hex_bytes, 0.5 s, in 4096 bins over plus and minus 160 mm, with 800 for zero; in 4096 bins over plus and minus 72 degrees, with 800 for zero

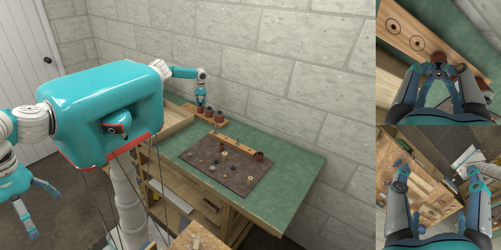R -370 446 303, -5 100 -7, 68 9 73, 126, tips 0 -73 123, 72 0 123, 0 72 123, -72 0 123. L 81 799 1399, 1 100 0, 76 -1 65, 20, tips 0 15 123, 14 0 123, 0 -19 123, -20 0 123. Base. Camera 901, -1 58 82, 100 1 0

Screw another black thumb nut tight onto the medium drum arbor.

8008008008008008000008008008008008008008008008008008008008008027FB7F57FD624C4B80085880C85780080D7FA7B080C7CC800809800800800
